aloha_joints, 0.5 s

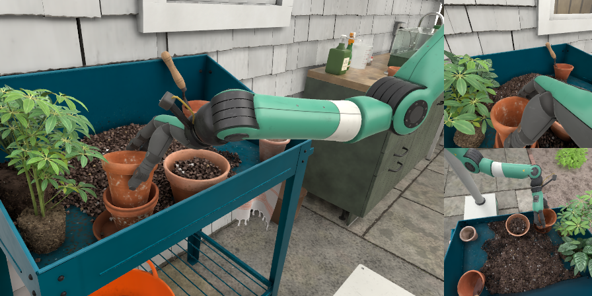R joints -67 36 61 -49 -74 117, 537 647 940, 39 47 -79, 83 -56 7, 100, tips 22 1 155, 32 126 155, 4 116 155. Camera -1 1002 1300, 59 -68 -44, -72 -68 9
[-1.165, 0.626, 1.061, -0.859, -1.286, 2.043, 0.84, 0.022, 0.001, 0.155, 0.032, 0.126, 0.155, 0.004, 0.116, 0.155]

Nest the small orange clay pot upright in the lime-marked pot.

[-1.193, 0.643, 1.001, -0.966, -1.291, 2.066, 0.71, 0.025, 0.023, 0.155, 0.029, 0.113, 0.158, 0.006, 0.107, 0.155]
